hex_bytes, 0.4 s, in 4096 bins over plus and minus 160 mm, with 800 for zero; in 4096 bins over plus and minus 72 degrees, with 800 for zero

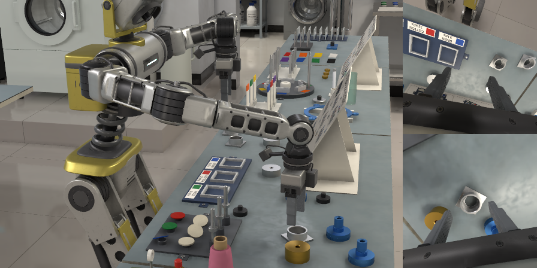R 208 678 1394, 0 100 1, 39 -1 92, 68. L 65 538 1956, 0 100 -1, 17 1 99, 68. Base. Camera 1567, -1 32 95, 100 2 0

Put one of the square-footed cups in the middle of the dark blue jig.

7E58098A27FE80D7F0610779BD1B207FE8077AC610800800800
